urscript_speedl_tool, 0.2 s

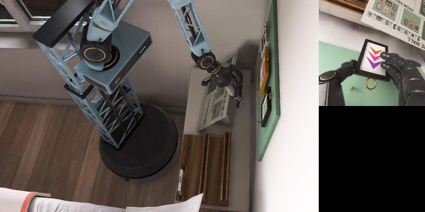R 184 1274 789, 54 84 -7, -6 12 99, 65, tips 0 -53 176, 30 30 176, 0 35 177, -30 59 178. Camera 1674, -12 86 49, 99 14 0

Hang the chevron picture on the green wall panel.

speedl(in_tool([-0.081, 0.225, 0.003, 0.00, 0.00, 0.00]), a=5)
rq_move(171)
set_thumb([0.000, 0.000, 0.000])
set_index([0.000, 0.000, 0.000])
set_middle([0.000, 0.000, 0.000])
set_ring([0.000, 0.000, 0.000])
